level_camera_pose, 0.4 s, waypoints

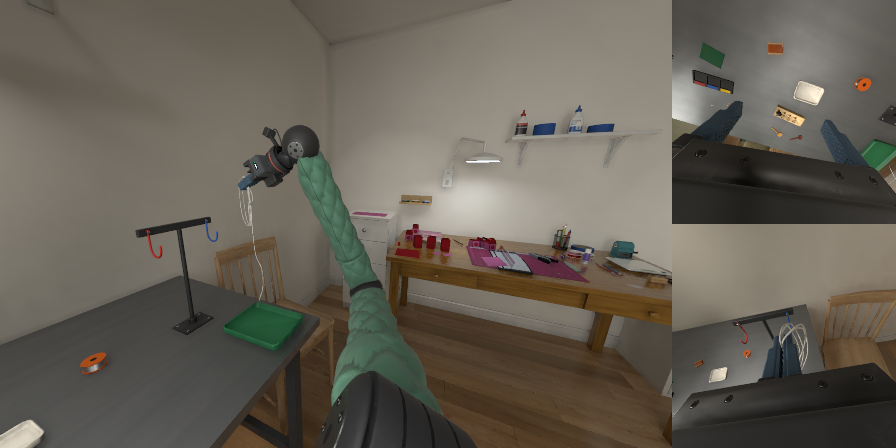R -253 34 628, -81 47 34, 39 0 92, 1. L -624 187 191, 0 100 0, 28 0 96, 110. Camera 473, 0 22 98, 100 -1 0
R437508407419547534539500592001 L344547298500600500528500596110

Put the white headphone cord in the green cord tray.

R434526406420549534539500592001
